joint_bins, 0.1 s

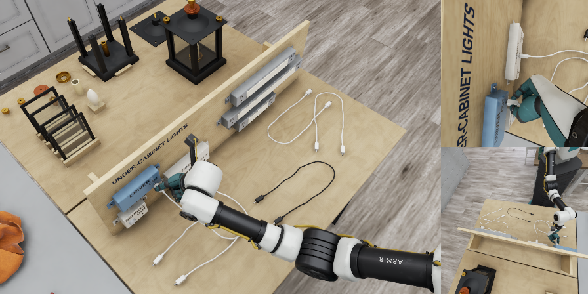R joints 42 11 65 -1 -75 145, 684 -370 153, 87 17 -46, -30 -55 -78, 0, tips 11 38 122, 16 59 126, 7 45 63, -10 42 56, -22 41 51. Torso joints 428. Base. Camera 401 68 1058, 14 -55 -82, -97 -24 0

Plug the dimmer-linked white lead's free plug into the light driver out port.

129 128 126 128 129 128 1 128 128 128 128 128 128 128 128 128 128 128 128 128 128 128 128 128 128 128
